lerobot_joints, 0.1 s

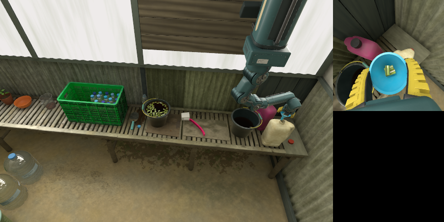R joints 69 -18 56 55 21 -70 -42, 191 -423 376, 46 -24 -85, -49 -87 -2, 76. Torso joints 667. Base. Camera -970 398 1520, 69 8 -72, 11 -99 0
{"j1.pos": 68.6, "j2.pos": -17.6, "j3.pos": 56.0, "j4.pos": 54.8, "j5.pos": 21.3, "j6.pos": -69.6, "j7.pos": -42.1, "grip.pos": 82, "t1.pos": 667.5, "forward.pos": 0.0, "left.pos": 0.0, "turn_left.pos": 0.0}

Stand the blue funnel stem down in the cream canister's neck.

{"j1.pos": 69.3, "j2.pos": -10.5, "j3.pos": 50.8, "j4.pos": 48.6, "j5.pos": 21.8, "j6.pos": -66.3, "j7.pos": -44.3, "grip.pos": 69, "t1.pos": 667.5, "forward.pos": 0.0, "left.pos": 0.2, "turn_left.pos": 0.0}
